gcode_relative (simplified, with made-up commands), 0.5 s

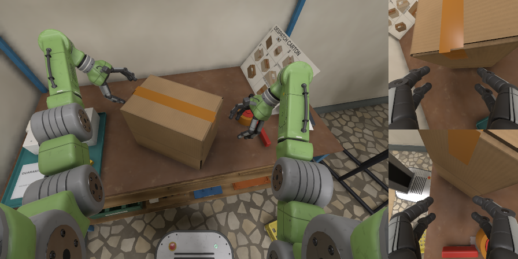R 516 -176 179, -8 47 -88, 97 24 4, 75, tips 19 -46 147, 18 45 147, -18 45 147, -18 -45 147. L 667 282 229, 11 -57 -82, -84 38 -38, 90, tips 18 53 146, 18 -53 147, -18 -52 146, -18 53 147. Base. Head 0 55. Camera 107 0 745, 57 0 -82, 0 -100 0

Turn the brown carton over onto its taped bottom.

T1 G91 G1 X-26.6 Y38.6 Z28.9 A3.0 B8.9 C-27.4 S86.4
T1 M100 (thumb) 0.0 -4.4 0.0
T1 M100 (index) 0.0 4.7 0.1
T1 M100 (middle) 0.0 4.2 0.0
T1 M100 (ring) 0.0 -4.8 0.1
T2 G91 G1 X1.1 Y-0.3 Z-5.2 A0.0 B0.0 C0.0 S90.3
